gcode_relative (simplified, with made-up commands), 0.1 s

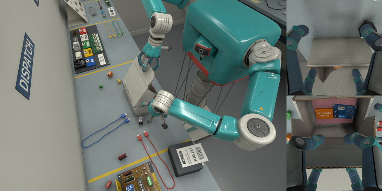R 447 29 244, 31 0 -95, 68 70 22, 46, tips 0 -30 123, 30 0 123, 0 29 123, -30 0 123. L 477 189 92, 0 -40 -92, 72 64 -28, 108, tips 0 61 124, 60 0 124, 0 -60 124, -60 0 124. Base. Camera 633 545 761, -17 -56 -81, -93 35 -5

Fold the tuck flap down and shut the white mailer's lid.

T1 G91 G1 X0.0 Y0.0 Z0.0 A0.0 B0.0 C0.0 S46.5
T2 G91 G1 X0.0 Y0.0 Z0.0 A0.0 B0.0 C0.0 S119.6
